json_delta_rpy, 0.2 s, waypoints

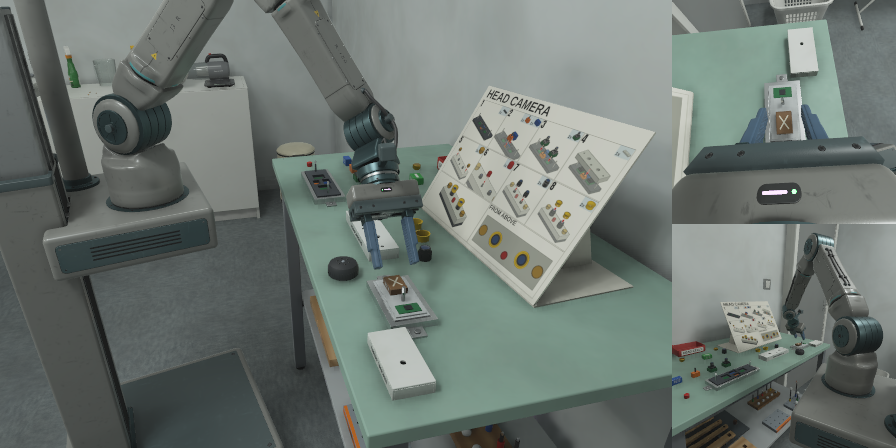R 383 -461 73, -14 -64 -75, -98 21 0, 48. Base. Camera 32 -1015 444, 37 82 -43, 91 -42 -2

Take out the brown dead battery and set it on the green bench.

{"arm": {"position": {"x": 6.2, "y": 12.8, "z": -0.1}, "rotation": {"roll": 0.2, "pitch": 0.1, "yaw": -0.2}}}
